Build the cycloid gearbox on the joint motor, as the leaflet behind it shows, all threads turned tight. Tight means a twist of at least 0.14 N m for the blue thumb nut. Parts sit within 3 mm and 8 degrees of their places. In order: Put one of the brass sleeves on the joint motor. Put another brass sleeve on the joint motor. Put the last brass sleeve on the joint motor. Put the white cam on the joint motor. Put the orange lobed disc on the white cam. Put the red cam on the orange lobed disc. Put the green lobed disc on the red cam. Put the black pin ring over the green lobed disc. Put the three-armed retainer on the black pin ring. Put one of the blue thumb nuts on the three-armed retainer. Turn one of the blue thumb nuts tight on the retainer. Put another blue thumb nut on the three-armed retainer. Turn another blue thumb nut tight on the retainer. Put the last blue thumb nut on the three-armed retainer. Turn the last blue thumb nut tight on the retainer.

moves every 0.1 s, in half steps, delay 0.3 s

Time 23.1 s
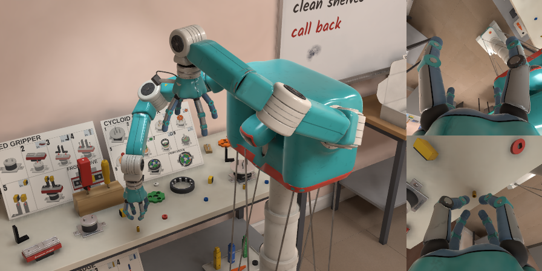C527 R433766617500600499561500421027t500480623i520500623m500520623r480500623e448672676 L489632537500600501450499586126t500573623i573500623m500427623r427500623e542606495

R502528498
R501534496
R502536498
R502532500
R502526500
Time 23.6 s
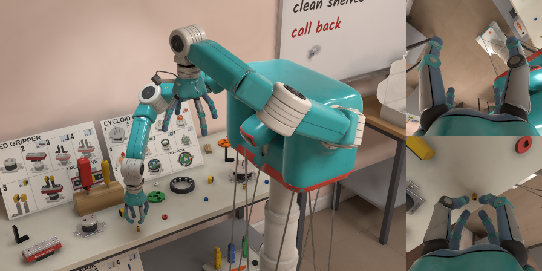C527 R433770617500600500561500421027t500480623i520500623m500520623r480500623e449674674 L489632537500600501450499586126t500573623i573500623m500427623r427500623e542606495

R502522500
R500518502
R502512502e500502490
R502504500e498500490
R500498500500500500500
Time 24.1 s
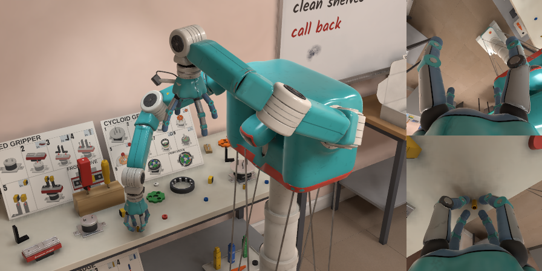C527 R433779616500600500561500421027t500480623i520500623m500520623r480500623e451680671 L489632537500600501450499586126t500573623i573500623m500427623r427500623e542606495

hold
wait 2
Rt500506500i491500500m500492500r509500500
Ri489500500m500489500r511500500
Rt500506500i494500500m500495500r506500500
Rt500506499i495500499m500494499r505500499
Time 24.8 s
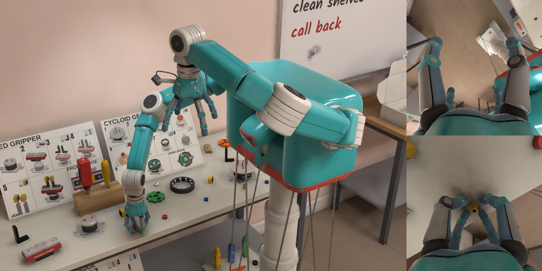C527 R433781616500600500561500421027t500480623i520500623m500520623r480500623e451681669 L489632537500600501450499586126t500573623i573500623m500427623r427500623e542606495

Rt500504498i494500497m500494497r506500497
Rt500510494i483500491m500484491r516500491
Rt500503499i495500498m500496498r505500498
Rt500508496i487500493m500489494r513500493
Rt500515491i478500485m500480487r522500485
